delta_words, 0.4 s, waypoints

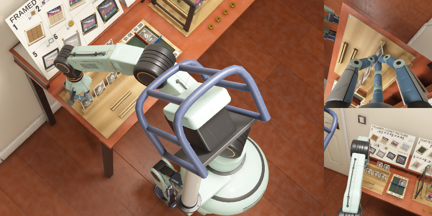R -134 1597 612, 17 97 -15, -73 23 64, 2, tips 0 -9 147, 7 5 147, -8 5 147. Base. Camera 1675, 9 94 34, 99 -10 0

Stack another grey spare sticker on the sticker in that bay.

R left 5 up 26 away 4 close 2t500510494i491493493m509494493 B500500500
